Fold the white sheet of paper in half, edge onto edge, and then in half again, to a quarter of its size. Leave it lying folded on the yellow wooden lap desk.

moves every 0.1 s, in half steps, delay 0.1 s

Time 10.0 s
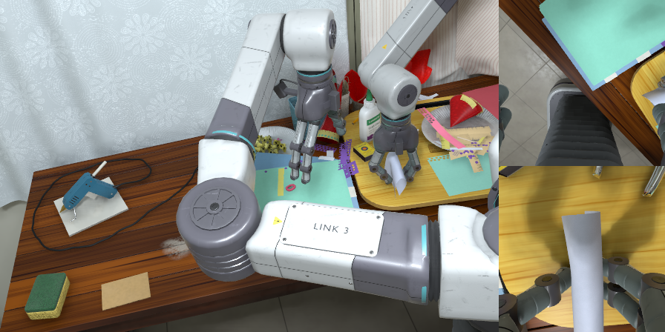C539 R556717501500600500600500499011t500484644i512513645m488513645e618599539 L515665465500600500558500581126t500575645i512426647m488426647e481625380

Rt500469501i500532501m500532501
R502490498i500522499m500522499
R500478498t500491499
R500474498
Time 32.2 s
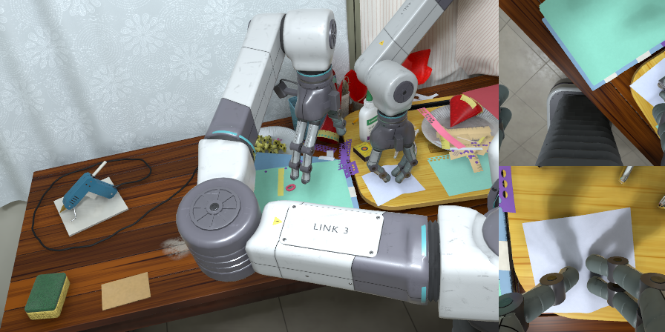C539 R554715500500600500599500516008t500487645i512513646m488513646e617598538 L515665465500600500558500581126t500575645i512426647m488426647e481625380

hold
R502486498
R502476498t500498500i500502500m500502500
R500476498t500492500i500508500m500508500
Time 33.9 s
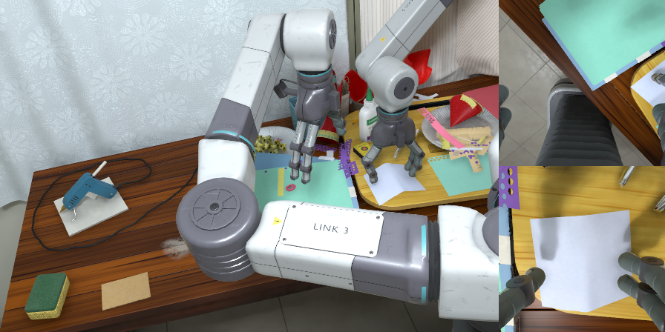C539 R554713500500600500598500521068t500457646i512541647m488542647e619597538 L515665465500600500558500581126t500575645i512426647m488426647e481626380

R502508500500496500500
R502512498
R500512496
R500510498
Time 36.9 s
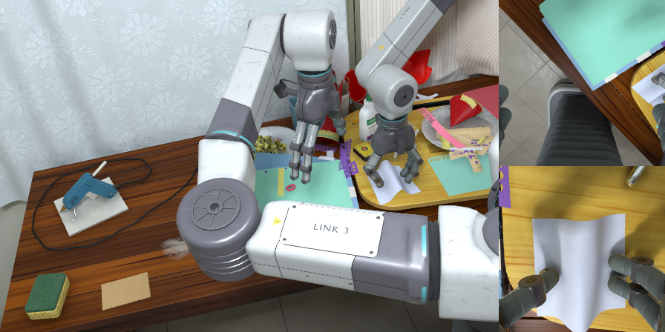C539 R554717500500600500597500524043t500471644i512531646m488531646e616599538 L515665465500600500558500581126t500575645i512426647m488426647e481626380

Rt500500501
R500496498t500503500i500496500m500496500
R500494498t500507498i500493499m500493499
R502492498t500508498i500493499m500493499
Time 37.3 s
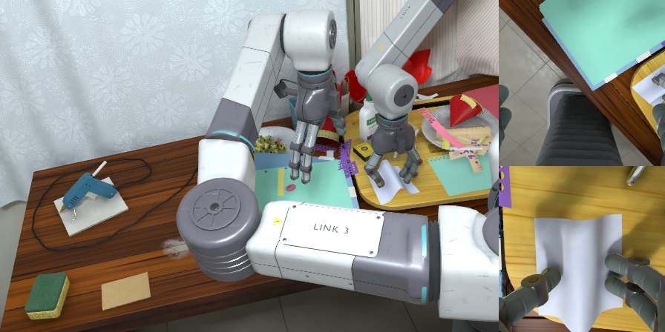C539 R554717500500600500597500524038t500473645i512528646m488528646e616599538 L515665465500600500558500581126t500575645i512426647m488426647e481626380

R502490498t500507499i500494499m500494499
R502492498t500505500i500495500m500495500
R500492498t500504500i500495500m500495500
R500492498t500504500i500495500m500495500
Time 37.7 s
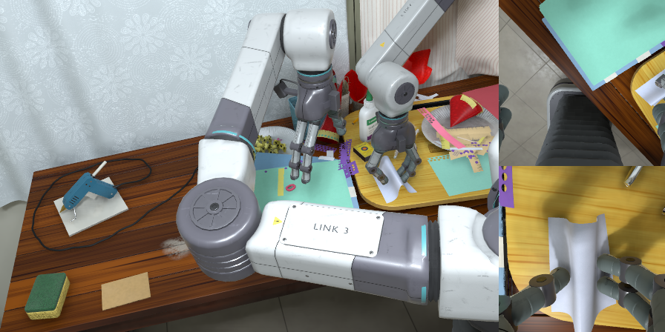C539 R555716500500600500597500524023t500481643i512521645m488521645e617598538 L515665465500600500558500581126t500575645i512426647m488426647e481625380

Rt500504499i500495499m500495499
R502494498t500504499i500496499m500496499
R502492498t500504499i500496499m500496499
Rt500503500i500497500m500497500
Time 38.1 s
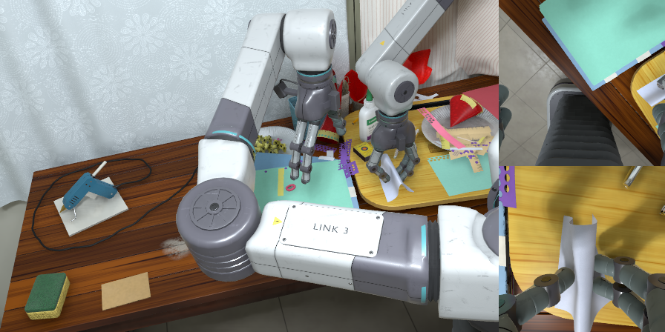C539 R554715500500600500597500524013t500485643i512516645m488516645e618598538 L515665465500600500558500581126t500575645i512426647m488426647e481625380

R500494498
R500494498t500502500i500498500m500498500
Rt500503500i500497500m500497500
hold
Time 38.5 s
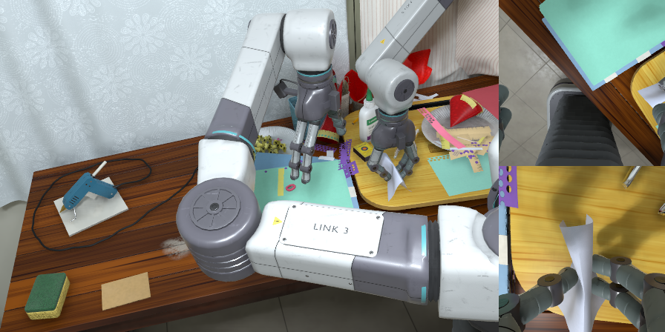C539 R554714500500600500597500524008t500488643i512513645m488513645e618597538 L515665465500600500558500581126t500575645i512426647m488426647e481625380

Rt500502500i500497500m500497500
Rt500502500i500497500m500497500
Rt500503500
Rt500502500
Rt500500501
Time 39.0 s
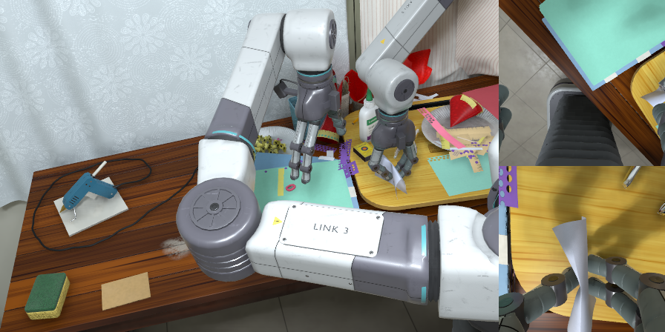C539 R554714500500600500597500524001t500491643i512510645m488509645e618597538 L515665465500600500558500581126t500575645i512426647m488426647e481625380

Rt500498501i500500501m500500501
Rt500497501i500502501m500502501
Rt500489502i500510502m500510502
Rt500479502i500520501m500520501
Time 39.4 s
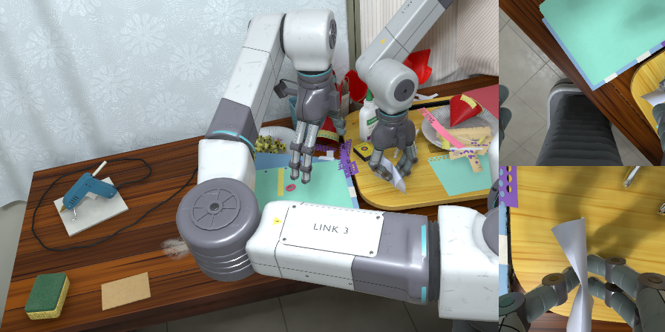C539 R554714500500600500597500524002t500491644i512510646m488510646e618597538 L515665465500600500558500581126t500575645i512426647m488426647e481625380

Rt500477501i500522500m500522500
Ri500516500m500516500
hold
hold
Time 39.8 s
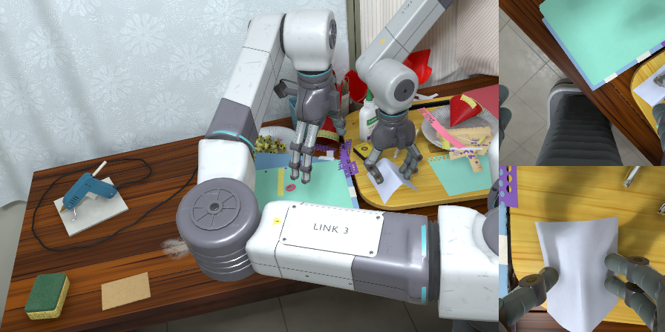C539 R554714500500600500597500524046t500468645i512531647m488531646e618597538 L515665465500600500558500581126t500575645i512426647m488426647e481625380

hold
R502496498
R502494498
R500490498
R500486498
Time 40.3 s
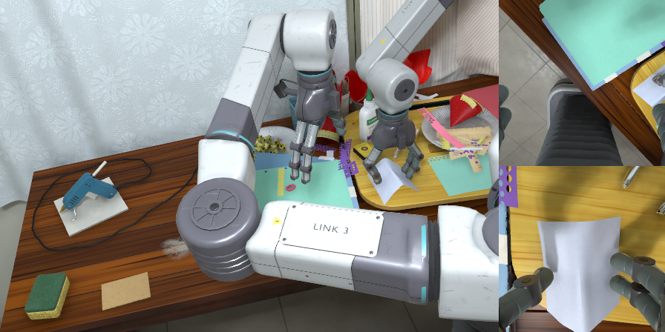C539 R555714500500600500597500524052t500465645i512534647m488534647e618597538 L515665465500600500558500581126t500575645i512426647m488426647e481625380

R502486498
R502492498
hold
hold
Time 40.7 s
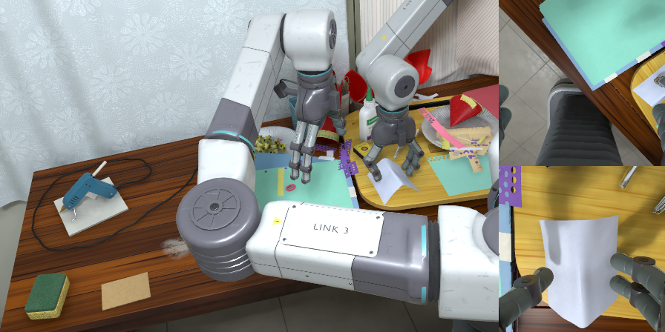C539 R555712500500600500597500524052t500465645i512534647m488534647e619596538 L515665465500600500558500581126t500575645i512426647m488426647e481625380

Rt500505500i500495500m500495500
R500494496t500510500i500489500m500489500
Rt500502500i500498500m500498500
R500494494t500506499i500495499m500495499
R500494494t500504500i500496500m500496500
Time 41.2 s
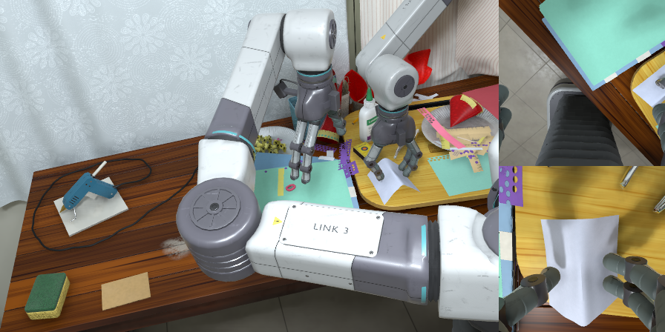C539 R554712500500600500597500524040t500471645i512528647m488528647e619596538 L515665465500600500558500581126t500575645i512426647m488426647e481625380

Ri500495500
R502504498500502500500t500501500i500499500m500499500
R502512498t500504499i500496499m500496499
Rt500504500i500496500m500496500
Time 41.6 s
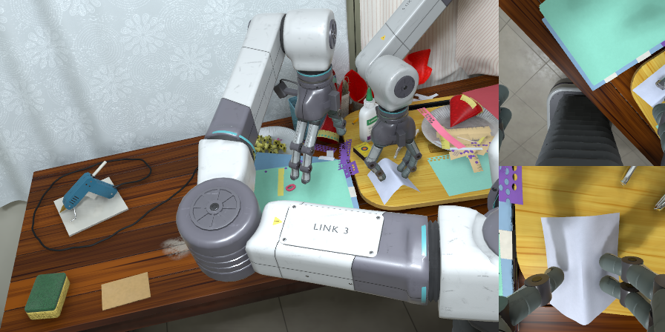C539 R554712500500600500597500523032t500475645i512524646m488524646e619596538 L515665465500600500558500581126t500575645i512426647m488426647e481625380

R500502498t500502500i500498500m500498500
R500498498t500504499i500496499m500496499
Rt500508498i500494498m500494498
R502494498
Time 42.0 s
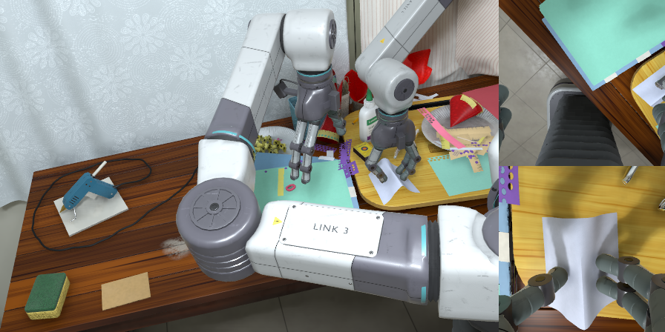C539 R554713500500600500597500523023t500479644i512520646m488520646e618597538 L515665465500600500558500581126t500575645i512426647m488426647e481625380

R502490498i500496499m500495499
R500488498t500503499i500496500m500496500
R500486498t500503499
R502486498i500497500m500497500
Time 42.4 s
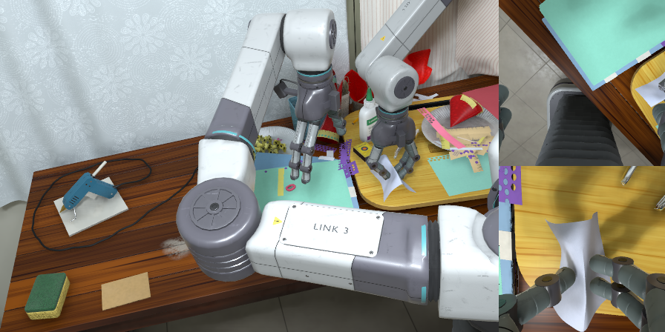C539 R554712500500600500597500523011t500486643i512514645m488514645e619596538 L515665465500600500558500581126t500575645i512426647m488426647e481625380

R502488498t500503500i500497500
Rm500497500
R500496498t500502500i500498500
Rt500503500i500497500m500497500
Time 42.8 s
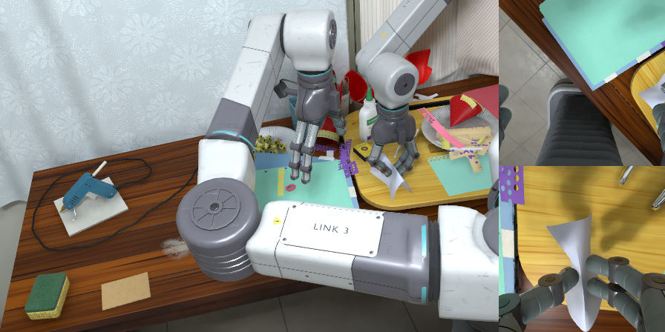C539 R554710500500600500597500523005t500489643i512511645m488511645e620595538 L515665465500600500558500581126t500575645i512426647m488426647e481625380

hold
Rt500503500i500497500m500498500
Rt500501500
Rt500499501i500500501
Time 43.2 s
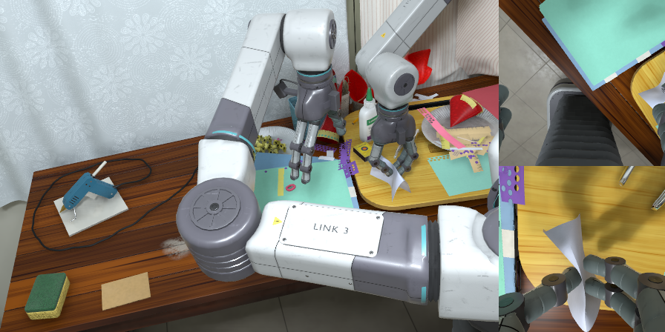C539 R554710500500600500597500523000t500492643i512509645m488509645e619596538 L515665465500600500558500581126t500575645i512426647m488426647e481626380

Rm500500501
R502496498500500502500t500498502i500501501m500501501
R504494498500508514500t500498501
R508490500499516528500
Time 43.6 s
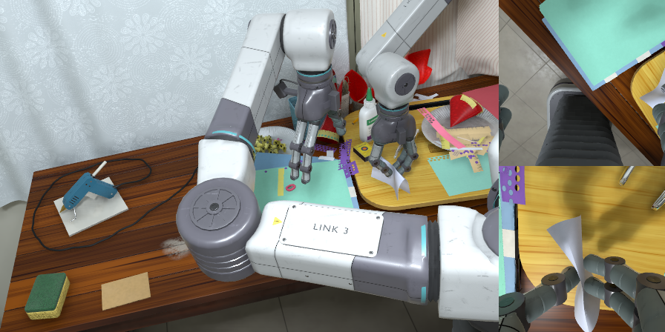C539 R554710500498600500597502522002t500490644i512509646m488509646e620595538 L515665465500600500558500581126t500575645i512426647m488426647e481625380

R512488500497522538500
R512488502495524544500e590522514
R514490500495522550500t500499501e604536514
R516494500495516554500i500501500m500501501e614558508
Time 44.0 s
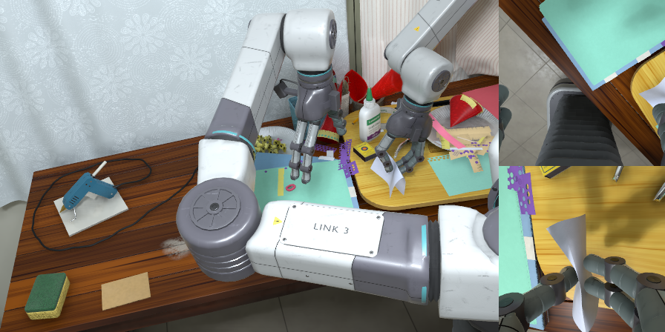C539 R556708500469595499595531506003t500489644i512510646m488509646e636597540 L515664465500600500558500581126t500575645i512426647m488426647e481625380

R516498498497508554500e630584501
R516502500499504552500e638606489
R516502502501502542500e622598474
R516504502503500532500
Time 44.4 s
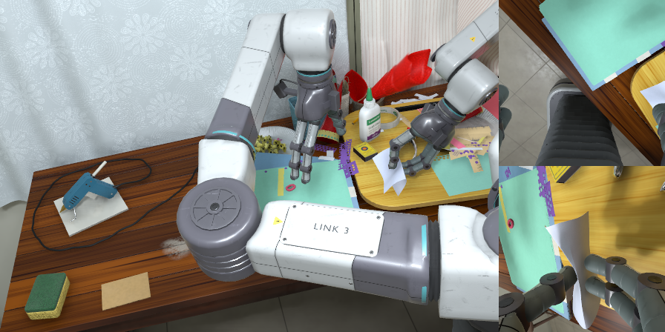C539 R558708500435576500576565499006t500488645i512511646m488510647e665614540 L515665465500600500558500581126t500575645i512426647m488426647e481626380

R512506500503500528500e611614438
R514508498501500526500e606616418
R522510500500500520500e581574426
R524514504500502512500e549536449
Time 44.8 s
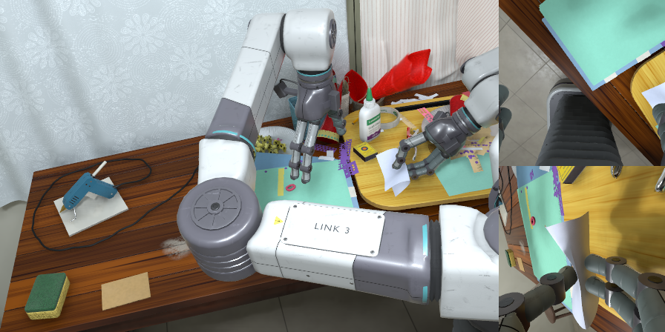C539 R561710500421561500561579499006t500488645i512511646m488510647e689638527 L515665465500600500558500581126t500575645i512426647m488426647e481625380

R516508502502502498500t500499500i500501500m500501500e518514480
R510506500500500484500t500498500i500502500m500502500e494502506
R508502498499500472500t500492500i500508500m500509500e467480537
R508502496499500466500t500498500i500503500m500503500e437448565
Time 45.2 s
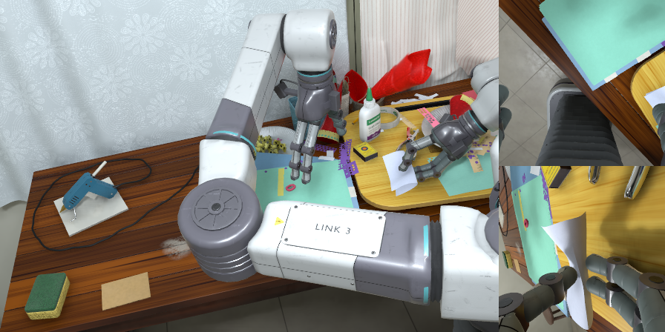C539 R564713501424565501565576499008t500486645i512512646m488512647e696643520 L515665465500600500558500581126t500575645i512426647m488426647e481626380

R508500498499500466500t500494500i500507500m500507500e406404586
R508496502501500468500t500493500i500507500m500507500e382372582
R506496500501500470500e389386560
R504498498499500468500
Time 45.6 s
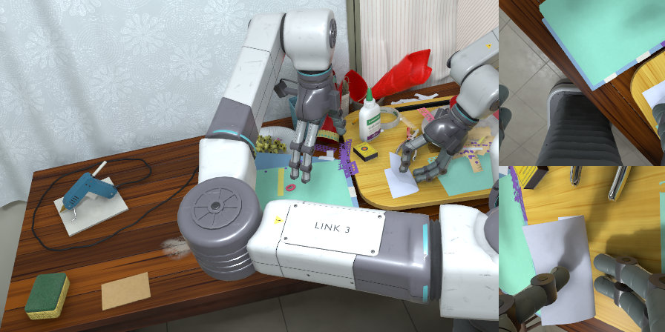C539 R566713501442582501582558500024t500478646i512520646m488520647e678626535 L515665465500600500558500581126t500575645i512426647m488426647e481625380

R502500496499500464500t500499500
R500502498499500458500
R500504498499500454500
R498504498499500452500
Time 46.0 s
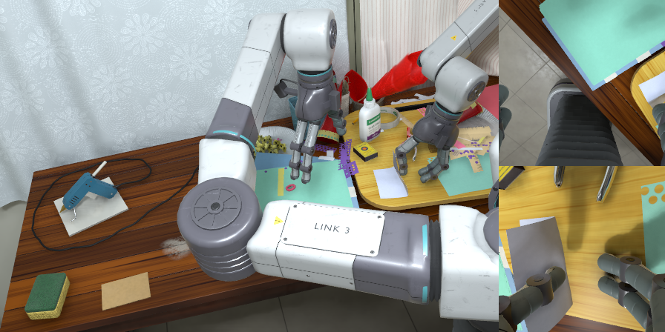C539 R567715501468595500595532499029t500476646i512522646m488523647e654608542 L515665465500600500558500581126t500575645i512426647m488426647e481626380

R498504496499500458500
R498502496499500464500
R500502496499500472500
R500498498500498480500
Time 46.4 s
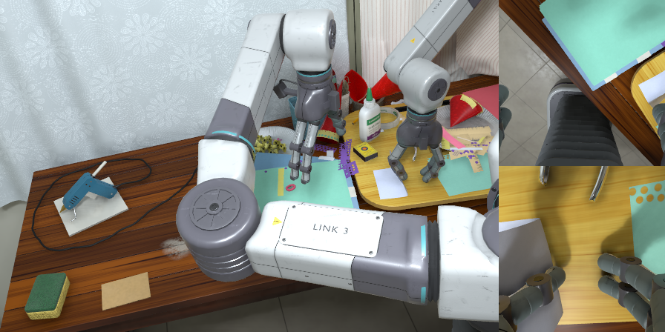C539 R567716501497600500600503499029t500476646i512522646m488523647e632600541 L515665465500600500558500581126t500575645i512426647m488426647e481626380

R502490498500500494500
R502480498500500506500
R502466498
R502456498t500503500i500498500m500497500
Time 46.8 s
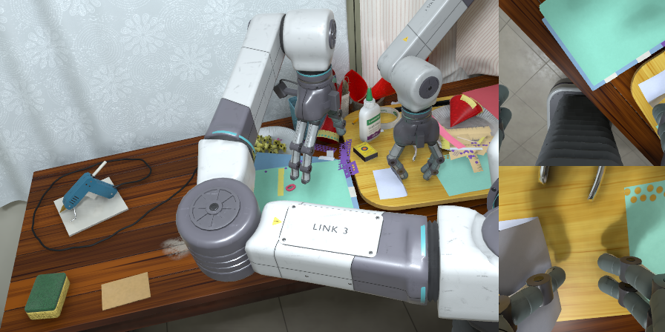C539 R567714501501600500600499499029t500476646i512522646m488523647e629599541 L515665465500600500558500581126t500575645i512426647m488426647e481626380

R500450498t500505500i500492500m500495500e528492499
R500450498t500505500i500496500m500495500
R496456498t500505500i500496500m500495500
R490466498t500505500i500496500m500495500
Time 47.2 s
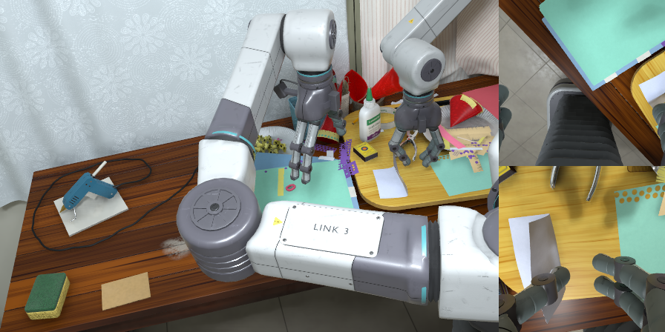C539 R567704501500600500600500499020t500481646i512518646m488518647e636596540 L515665465500600500558500581126t500575645i512426647m488426647e481626380

R492482498t500502499i500498499m500498499
Rt500505498i500495499m500496498
Rt500501500i500501500m500499500
Rt500503500i500499500m500498500
R500498498t500505498i500497499m500496499
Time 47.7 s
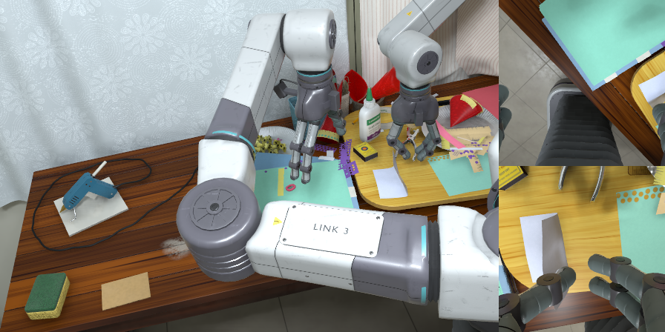C539 R565701501500600500600500499011t500486645i512514646m488514646e637595540 L515665465500600500558500581126t500575645i512426647m488426647e481626380

R492508498500496500500t500507497i500495498m500494498
R484520498500492500500t500498501i500502501m500502501
R480524498502492502500t500499501i500501501m500501501
R478524498502492502500t500495503i500502502m500503502
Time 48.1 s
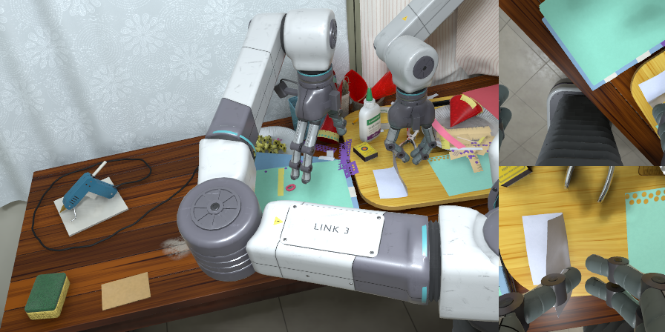C539 R563704501500600500600500503005t500489644i512513645m488511646e633595540 L515665465500600500558500581126t500575645i512426647m488426647e481626380

R478522496500494500500i500500501
R476520496t500498501
R478522496500498500500
R480524498
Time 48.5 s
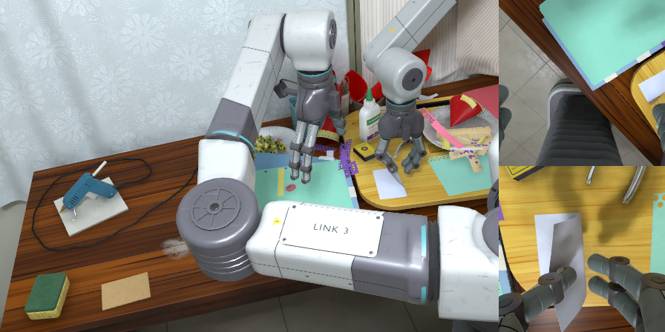C539 R558709501500600500600500506010t500486646i512513647m488513647e625597539 L515665465500600500558500581126t500575645i512426647m488426647e481626380

R488526498
R494526498
R500520498
R502512498
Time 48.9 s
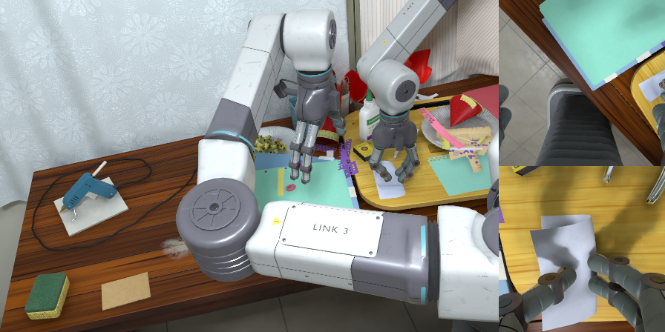C539 R555716501500600500600500507010t500486646i512513647m488513647e619599539 L515665465500600500558500581126t500575645i512426647m488426647e481626380

hold
hold
R502498498
hold
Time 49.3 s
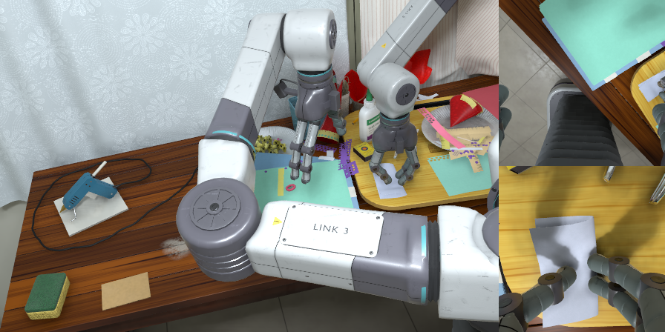C539 R555717501500600500600500507010t500486646i512513647m488513647e618600539 L515665465500600500558500581126t500575645i512426647m488426647e481626380

hold
hold
R500500498
R500502498
hold
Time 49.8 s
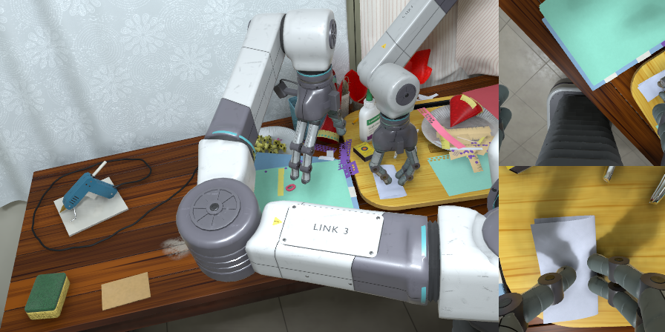C539 R555717501500600500600500507010t500486646i512513647m488513647e618600539 L515665465500600500558500581126t500575645i512426647m488426647e481626380

hold
R502502498
R502504498m500500499
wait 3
Rt500499500m500500501
R502492498
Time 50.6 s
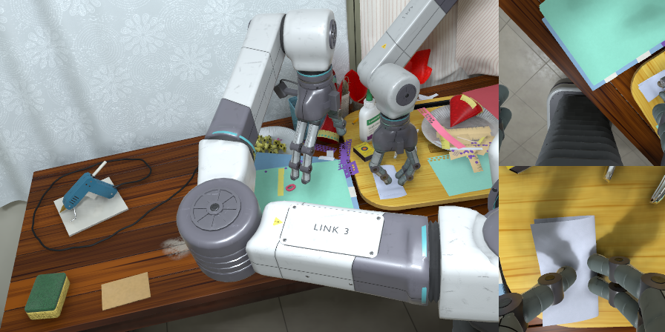C539 R555717501500600500600500507010t500486645i512513646m488513646e618600539 L515665465500600500558500581126t500575645i512426647m488426647e481626380

R504484498
R508474498
R516468498
R516462500
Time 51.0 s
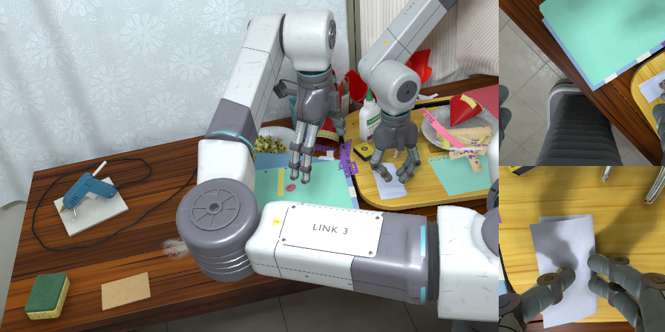C539 R556714501500600500600500507011t500485645i512513647m488513647e620598539 L515665465500600500558500581126t500575645i512426647m488426647e481626380

R512456500t500501500
R504462498500510500500t500495500i500506500m500506500
R498474498500530500500t500489500i500511500m500511500
R494486498500548500500t500495500i500505500m500505500
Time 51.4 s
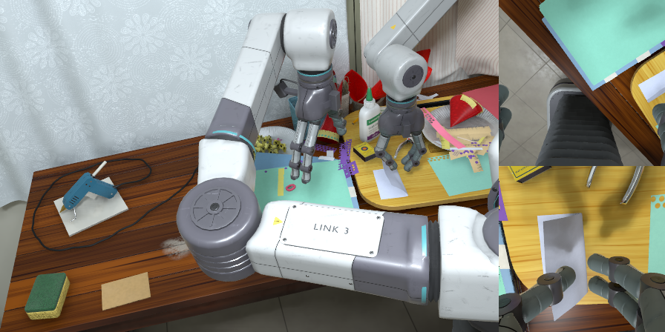C539 R559707501500600500600500504012t500485645i512514647m488514647e626595539 L515664465500600500558500581126t500575645i512426647m488426647e481626380

R492488498500558500500t500494500i500506500m500507500e490496496
R492490496500562500500m500503500e488496496
R492492496500566500500t500492500i500508500m500508500e484494494
R494496496500566500500t500496500i500504500m500504500e490504500
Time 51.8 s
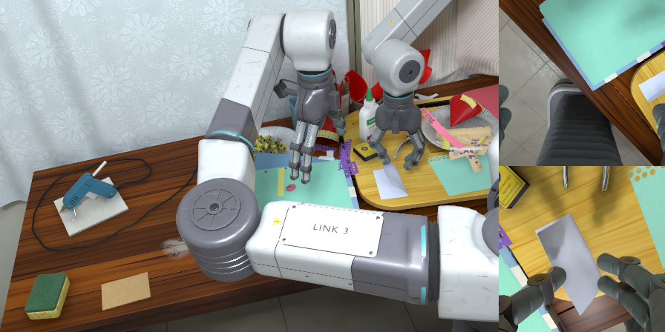C539 R557704501500600500593500464029t500476646i512523647m488523647e626593538 L515665465500600500558500581126t500575645i512426647m488426647e481626380

R492496496500566500500t500493500i500508500m500508500e494518506
R492498498500566500500t500497500i500503500m500503500e492514504
R494498498502566500500t500492500i500508500m500508500e486502498
R494498496502566500500t500489500i500511500m500511500
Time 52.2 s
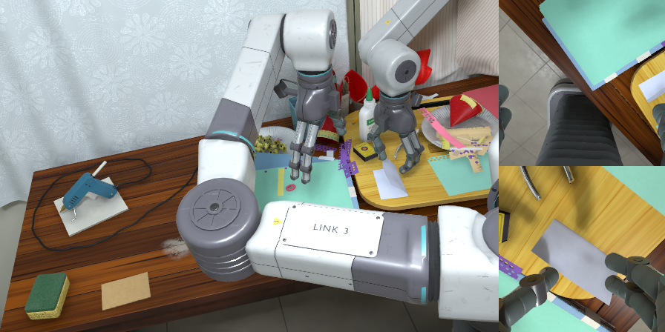C539 R555704501500600500565500424043t500469646i512530647m488530647e625594538 L515665465500600500558500581126t500575645i512426647m488426647e481626380

R492496496500566500500t500484500i500516500m500516500
R494498498500560500500t500483500i500517500m500517500e494512504
R496498498500546502500e500522508
R498498498500528502500
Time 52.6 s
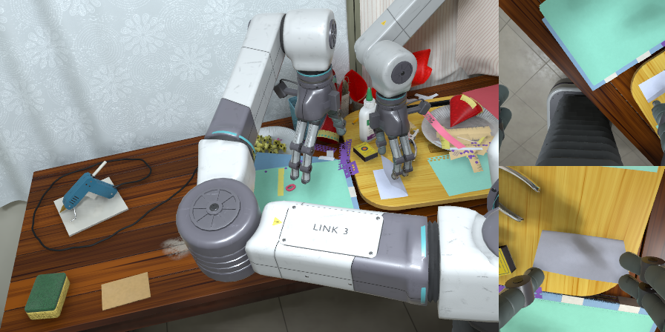C539 R553704501500600500522500403074t500453646i512545647m488545647e623594538 L515665465500600500558500581126t500575645i512426647m488426647e481626380

R500496498500512500500
hold
hold
hold
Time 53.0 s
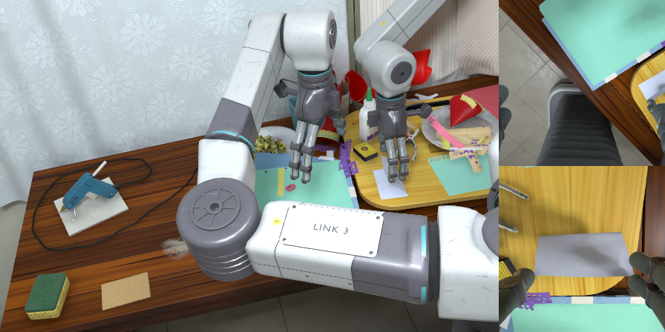C539 R553704501500600500509500400087t500447646i512551647m488551647e623595538 L515665465500600500558500581126t500575645i512426647m488426647e481626380

R512500500
R522506500
R520512500
R510518500
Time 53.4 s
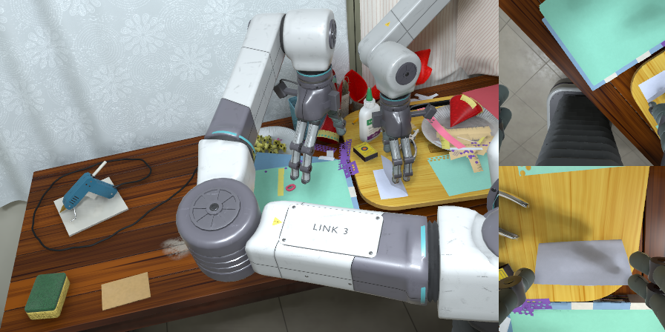C539 R556705501500600500510500400087t500447646i512551647m488551647e625595539 L515665465500600500558500581126t500575645i512426647m488426647e481626380

R500520498
R490520496
R486520496e472520501
R486520496
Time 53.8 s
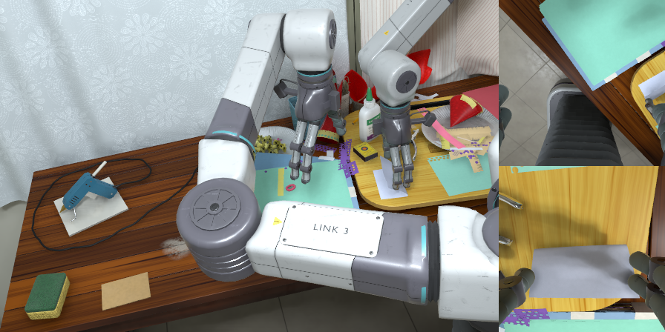C539 R555710501500600500510500400087t500447646i512551647m488551647e622597539 L515665465500600500558500581126t500575645i512426647m488426647e481626380

R488522496
R490522498
R494516498
R498510498
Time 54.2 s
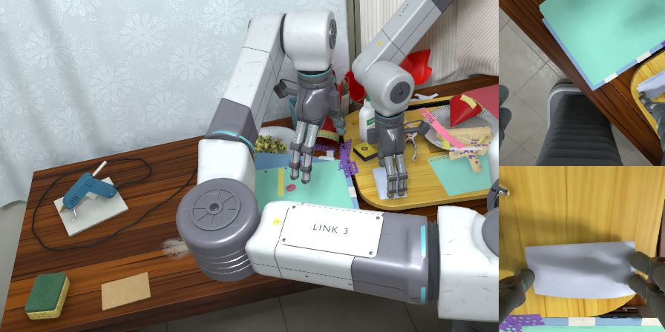C539 R552716501500600500510500400087t500447646i512551647m488551647e617600539 L515665465500600500558500581126t500575645i512426647m488426647e481626380

R502504498
hold
R502498498
hold
hold
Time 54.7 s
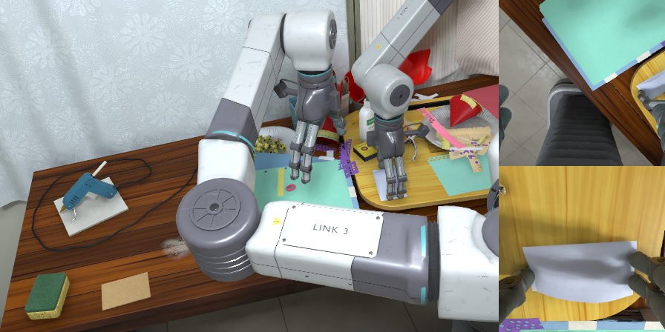C539 R552717501500600500510500400087t500447646i512551647m488551647e616600539 L515665465500600500558500581126t500575645i512426647m488426647e481626380

R500500498
R500502498
R502504498
hold
Rm500501500
